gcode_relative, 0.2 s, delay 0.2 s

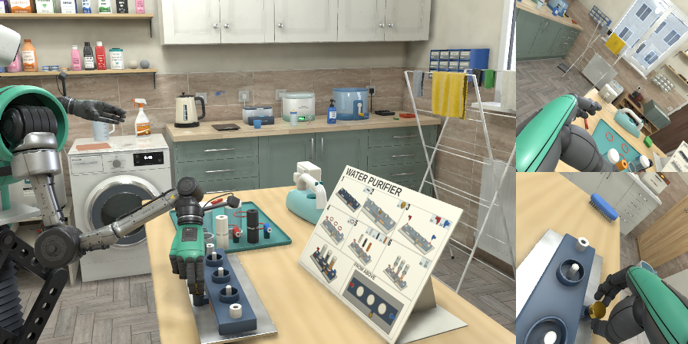R 140 -626 58, 1 -1 -100, -80 -61 0, 23, tips 11 26 124, 23 66 126, 6 62 124, -10 42 56, -22 42 51. L 494 95 366, 1 -96 -27, -100 -4 8, 96, tips 15 12 123, 21 -106 124, 4 -106 125, -13 -107 122, -28 -104 102. Base. Camera -581 -1315 570, 79 56 -24, 58 -82 -2

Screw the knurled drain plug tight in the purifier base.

T1 G91 G1 X0.1 Y-0.1 Z0.5 A0.0 B0.0 C2.9 S32.9
T1 M100 (thumb) 0.5 1.3 0.0
T1 M100 (middle) 0.0 0.0 0.4
T1 M100 (ring) 0.1 0.4 2.9
T1 M100 (little) 0.1 -1.3 -0.2
